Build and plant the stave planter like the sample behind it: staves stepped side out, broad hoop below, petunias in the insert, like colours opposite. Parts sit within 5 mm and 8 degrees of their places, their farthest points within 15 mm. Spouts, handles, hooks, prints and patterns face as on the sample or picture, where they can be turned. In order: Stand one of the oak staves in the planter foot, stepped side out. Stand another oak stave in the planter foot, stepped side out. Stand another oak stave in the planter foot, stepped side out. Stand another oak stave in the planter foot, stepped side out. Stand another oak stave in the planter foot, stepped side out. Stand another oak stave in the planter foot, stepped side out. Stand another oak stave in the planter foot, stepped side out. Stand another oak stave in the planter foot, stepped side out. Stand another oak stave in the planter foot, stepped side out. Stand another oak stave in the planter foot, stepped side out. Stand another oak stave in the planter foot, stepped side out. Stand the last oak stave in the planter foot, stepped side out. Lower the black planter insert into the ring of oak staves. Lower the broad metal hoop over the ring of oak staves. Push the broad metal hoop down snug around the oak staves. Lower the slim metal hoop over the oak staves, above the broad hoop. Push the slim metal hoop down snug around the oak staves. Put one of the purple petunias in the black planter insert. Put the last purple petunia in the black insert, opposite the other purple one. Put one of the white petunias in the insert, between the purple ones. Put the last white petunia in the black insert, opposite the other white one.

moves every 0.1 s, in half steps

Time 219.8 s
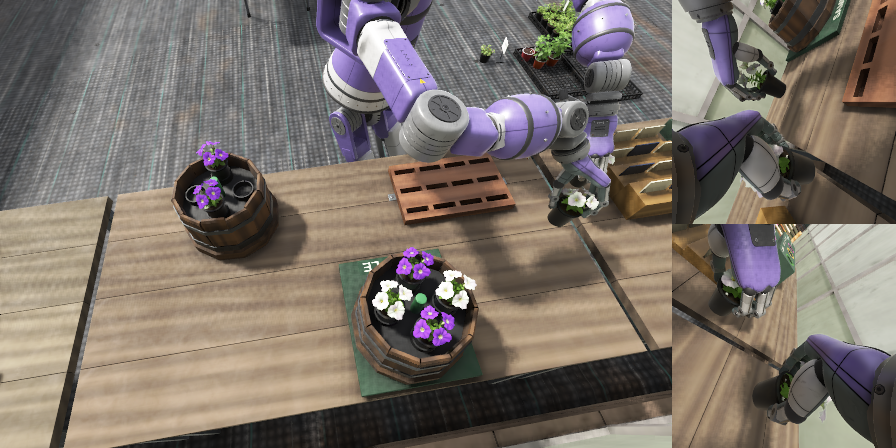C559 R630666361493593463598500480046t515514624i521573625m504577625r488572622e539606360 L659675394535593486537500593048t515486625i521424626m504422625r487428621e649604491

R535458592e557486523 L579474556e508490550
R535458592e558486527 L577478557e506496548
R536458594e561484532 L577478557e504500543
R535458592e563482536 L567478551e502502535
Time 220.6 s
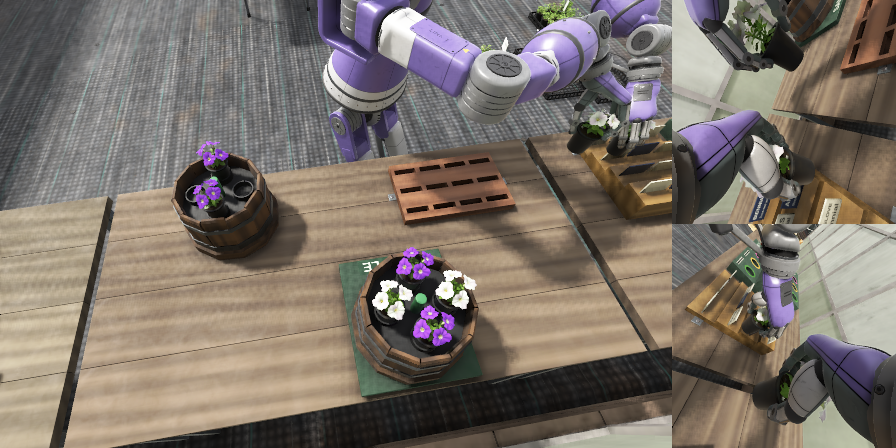C559 R646647401493593463598500480046t515514624i521573625m504577625r488572622e566598376 L684667412535593486537500593048t515486625i521424626m504422625r487428621e651603506

R523470564e539486541 Lt500492499i500503499r501501500
R514480542e525490528
R508490519
hold
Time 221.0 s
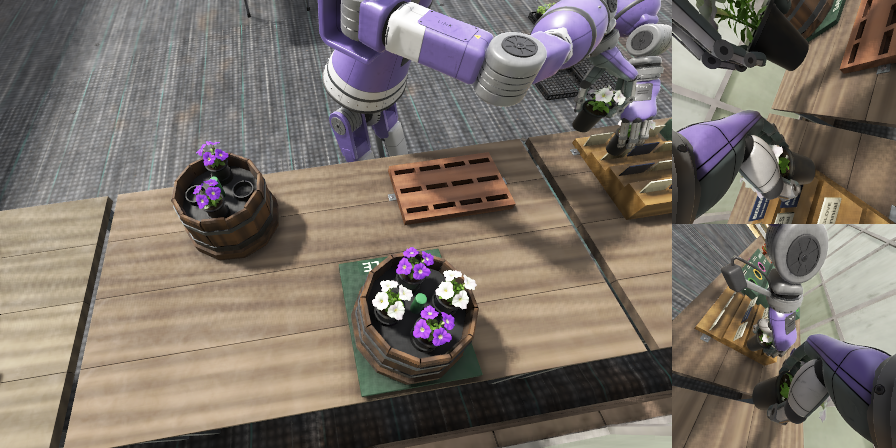C559 R649643411493593463598500480046t515514624i521573625m504577625r488572622e572596383 L684667412535593486537500593048t515486625i521424625m504422625r488428622e651603506

L500500500
hold
hold
B499498498
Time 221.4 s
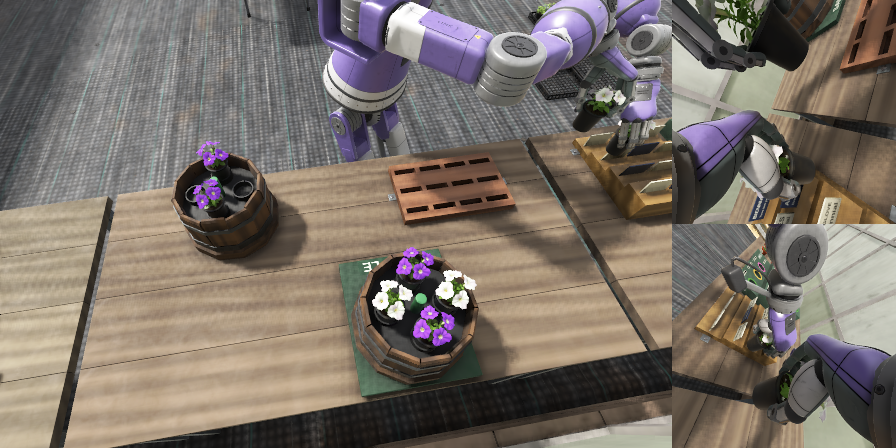C559 R649643411493593463598500480046t515514624i521573625m504577625r488572622e572596383 L684667412535593486537500593048t515486625i521424625m504422625r488428622e651603506

Rt501508499m501498499r500498499 B496495493
B493492488
L496498499500500500500 B490489484
B488485479
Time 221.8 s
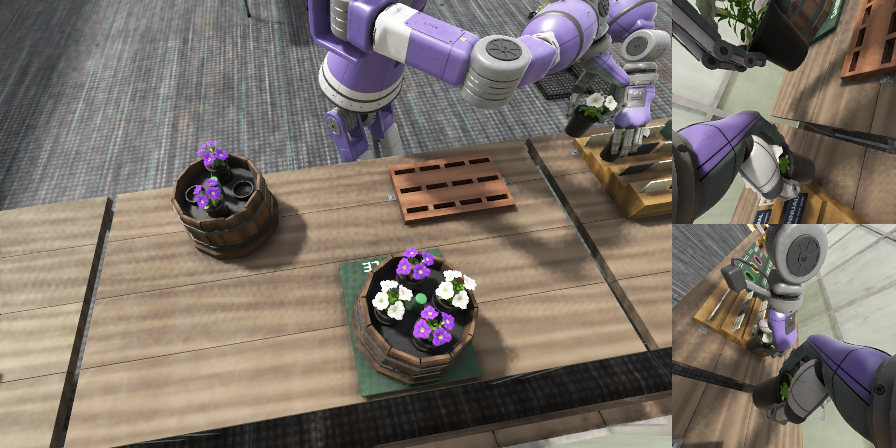C559 R642643406491593463597500477046t516514624i521573625m505576625r488572621e565596381 L676667405534593485541500591048t515486625i521424625m504422625r488428622e648603501

B485482475
B482479470
B480477466
B478474462
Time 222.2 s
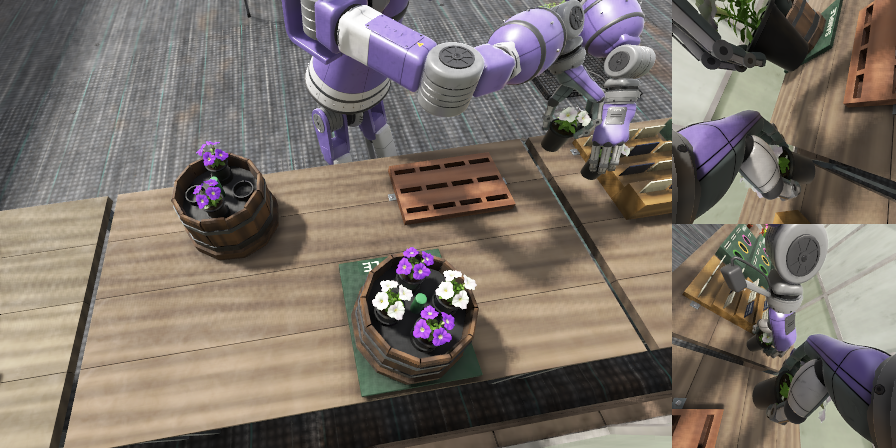C559 R623643394488593464595500467046t516514624i521573625m505576625r488572621e545596377 L657667390533593482549500587048t515486625i521424625m504422625r488428622e638603489

B476472461
B473469456
B472468453
B471467451
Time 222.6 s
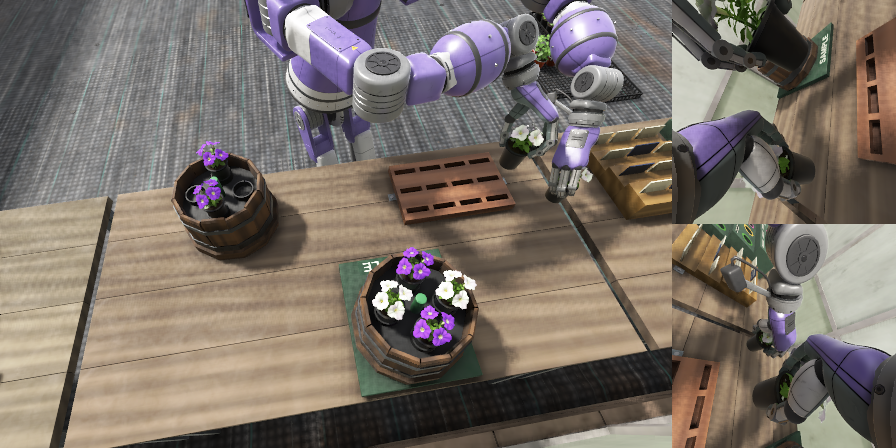C559 R593643381483593466589500455046t516514624i521573625m505576625r488572621e515596374 L627667373530593478560500580048t515486625i521424625m504422625r488428622e622603474

Rt499508499r500499500 B469465449
B468464447
B467464447
B467463446
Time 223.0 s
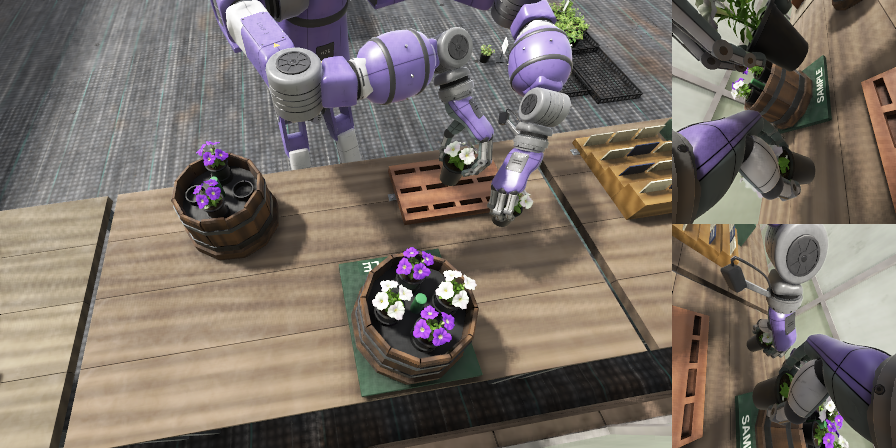C559 R556643370478593470581500441046t516514624i521573625m505577625r487572621e479596377 L588667357526593473572500569048t515486625i521424625m504422625r488428622e601603458

B467463446
B467463446
B468464447
B468463446
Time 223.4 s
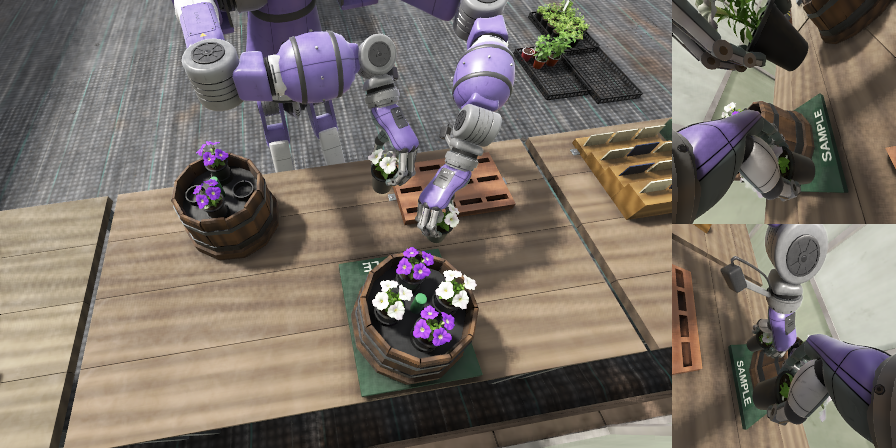C559 R518643366473593474570500429046t516514624i521573625m505577625r487572621e443596385 L547668348521593469583500556048t515486625i521424625m504422625r488428622e576603445

Lt501492499m501502500r500501500 B468464447
B469466450
B471468453
B473469455
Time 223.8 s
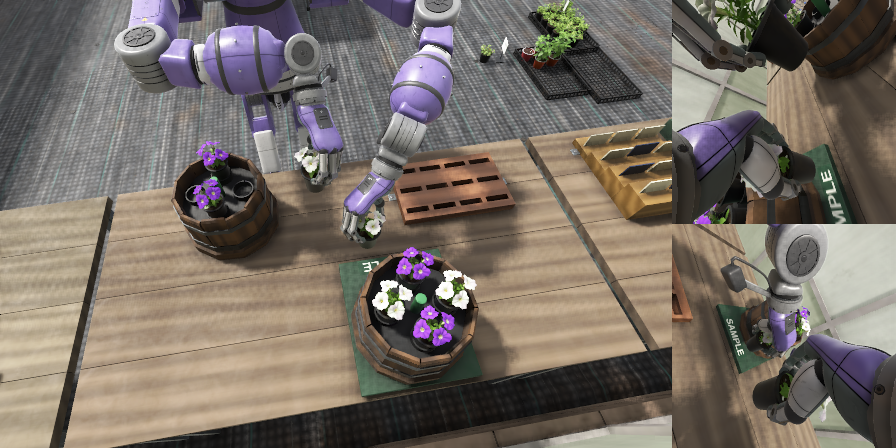C559 R482643368470593478559500419046t516514624i521573625m505576625r487572621e409596399 L508667346516593466590500543048t516485624i521424625m505422625r488427622e550603437

L502500499 B476471459
B477473461
B479476465
B481478468
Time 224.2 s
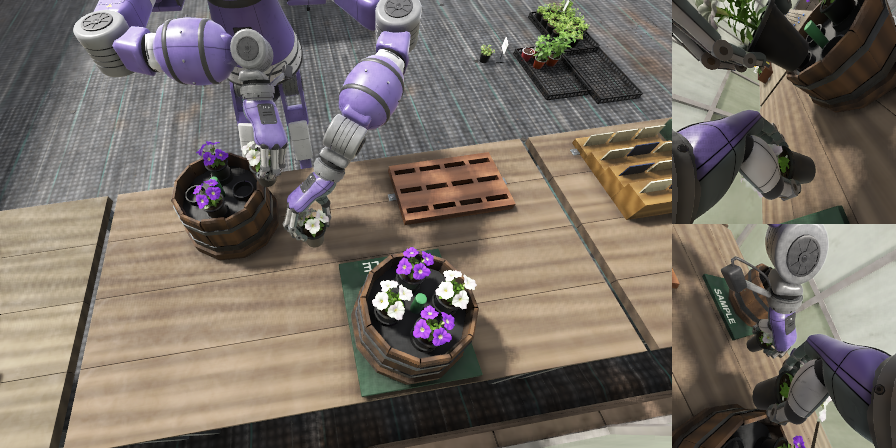C559 R455643373467593482549500413046t516514624i521573625m505576625r487572621e386596412 L478667347512593465595500532048t516485624i521424625m505422625r488427622e530603433

B484481472
B486484477
B489487481
B492490486
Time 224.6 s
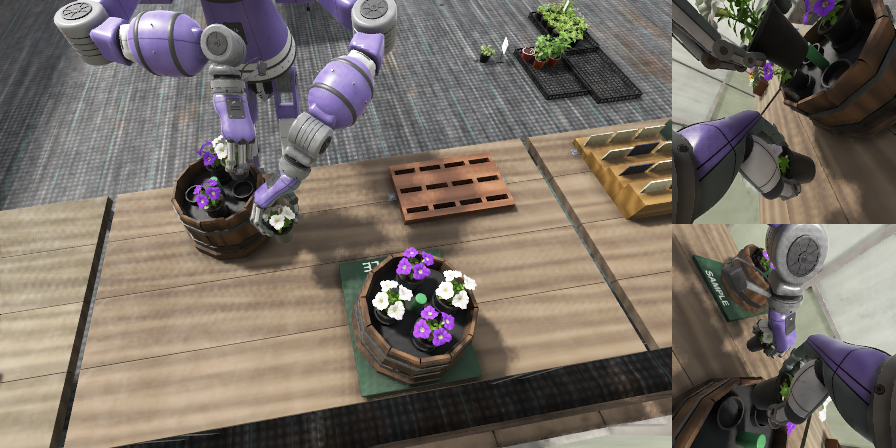C559 R439643377466593484543500410046t516514624i521573625m505576625r487572621e372596422 L461667350510593464597500526048t516485624i521424625m505422625r488427622e518603432

B495493491
Lt499493499m500503500 B497496496
hold
hold
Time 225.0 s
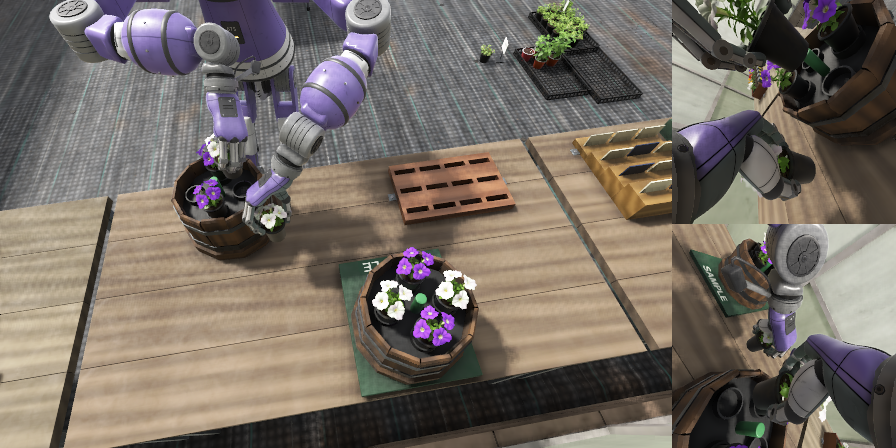C559 R437643378466593484542500409046t516514624i521573625m505577625r487572621e369596425 L458667351509593464597500525048t516486624i521424625m505422626r488427622e514603433

R501502502
R499514504
R498530507
R499544511500498500500
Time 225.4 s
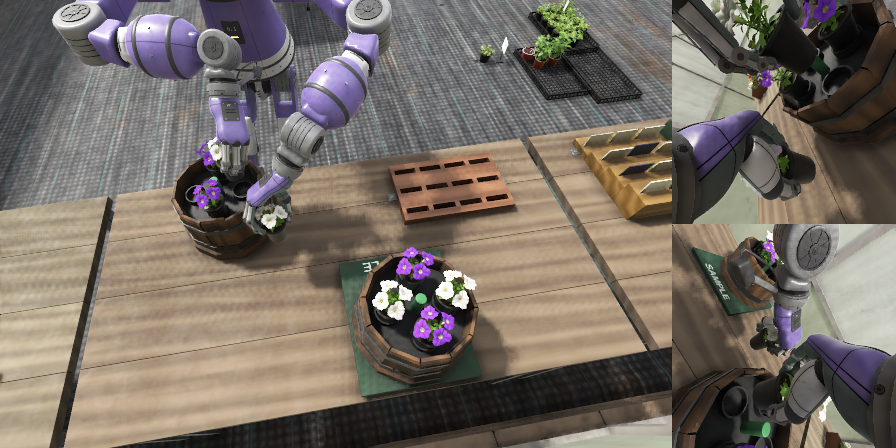C559 R437647379466593484542500409046t516514624i521573625m505577625r487572621e369598425 L458667351509593464597500525048t516486624i521424625m505422626r488427622e514603433

R499554511
R500552506
R501546502
R501538502
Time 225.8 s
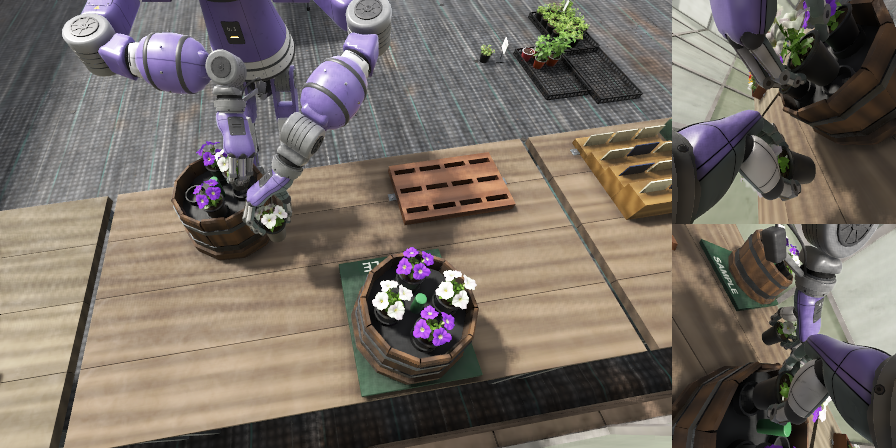C559 R436658380466593484542500409046t516514624i521573625m505577625r487572621e368604425 L458667351509593464597500525048t516486624i521424625m505422626r488427622e514603433

R501526502
R500514500
hold
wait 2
Rt499508500i500496500m499498500
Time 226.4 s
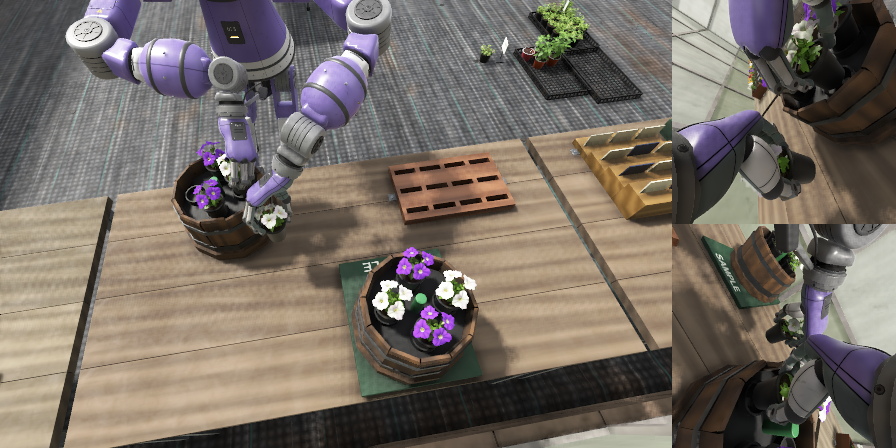C559 R436661380466593484542500409046t516514624i521573625m505577625r487572621e368607426 L458667351509593464597500525048t516486624i521424625m505422626r488427622e514603433

hold
hold
hold
R498506501e500496500 Lt498493500r500502499
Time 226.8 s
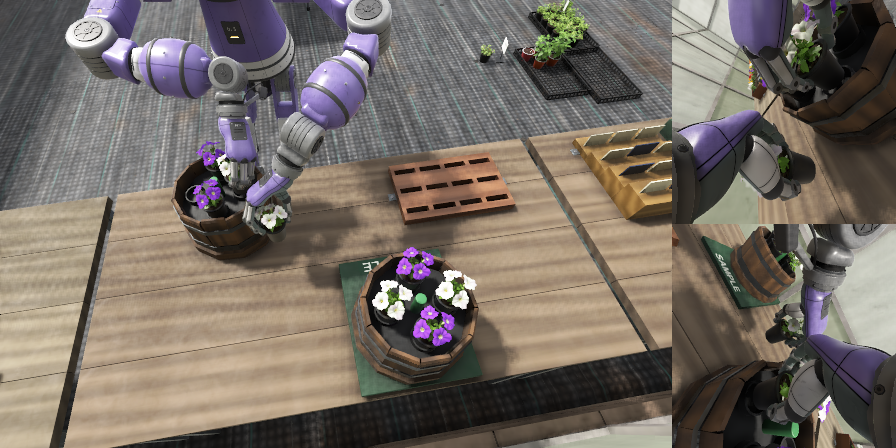C559 R436661380466593484542500409046t516514625i521574626m504577625r487572622e368607426 L458667351509593464597500525048t516486624i521424625m505422626r488427622e514603433

R498514501
R498520501
R500524500
R502522499
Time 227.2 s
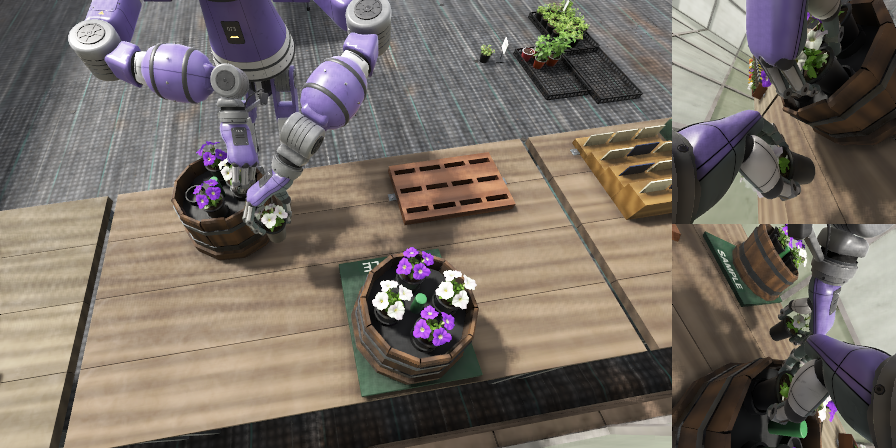C559 R436665380466593484542500409046t516514625i521574626m504577625r487572622e369608426 L458667351509593464597500525048t515486625i521424625m505422626r487428621e514603433

R502520499
R500512500
hold
R499504498
hold
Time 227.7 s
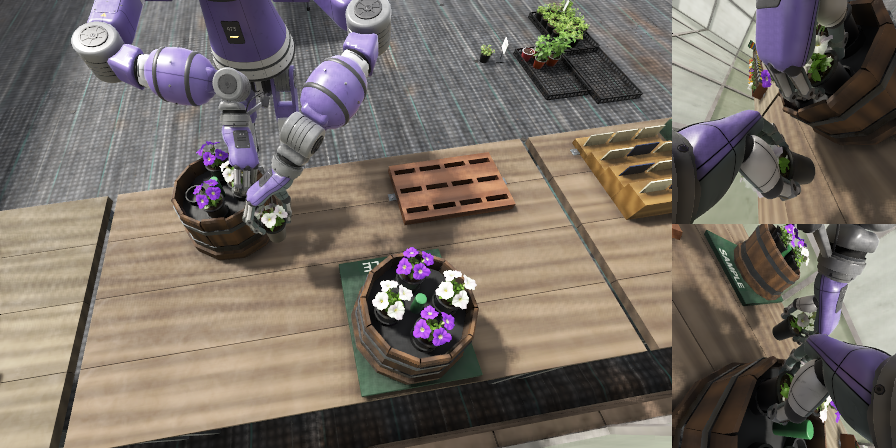C559 R437667380466593484542500409046t515514625i521573626m503576625r487572622e369609426 L458667351509593464597500525048t515486625i521424625m505422626r487428621e514603433

hold
Rt500506499i500497499m500499499
R499500498t500502500i500499500m500499500r500499500
Rt500499500i500501500m500501500r500501500 Lt500492499m499503499r500501500
Rt500499500i500502500m500502500r500502500
Rt500499500i500502500m500503500r500503500
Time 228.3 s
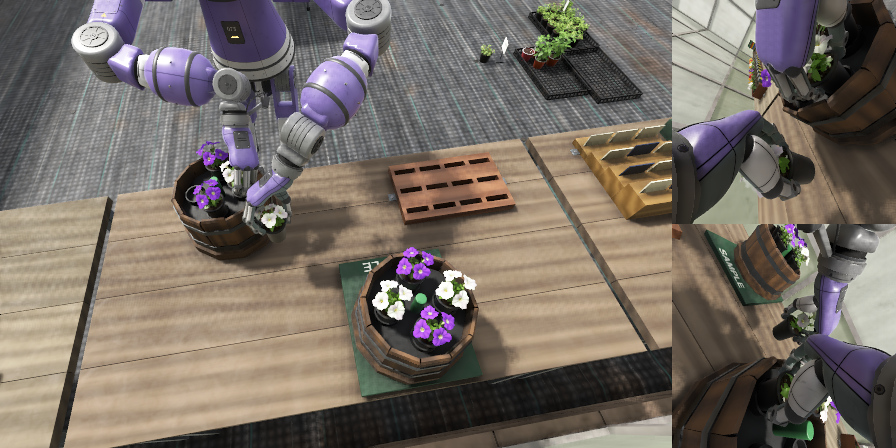C559 R437667380466593484542500409049t515512625i521574626m503577625r487573622e369609426 L458667351509593464597500525048t515486625i521424625m504422626r487427621e514603433

Rt500498500i500503500m500503500r500503500
Rt500495500i500507500m500505500r500507500
Rt500489499i500514499m500510500r500514500
R500498500t500488500i500516500m500512501r500516500
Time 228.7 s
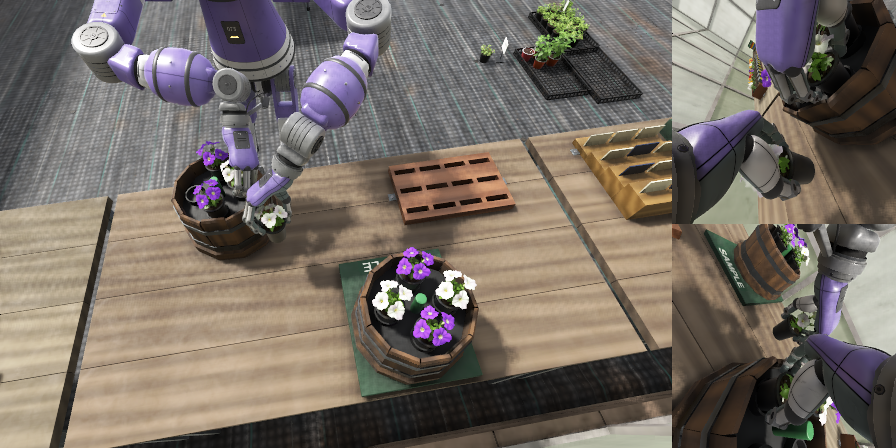C559 R437667380466593484542500409061t515506624i521582626m503583625r487581622e369609426 L458667351509593464597500525048t515486625i521424625m503422626r487427621e514603433

R501494502t500493500i500511500m501509500r500512500
R505484503t500499500i500508500
R514472504i501507499
R519456509
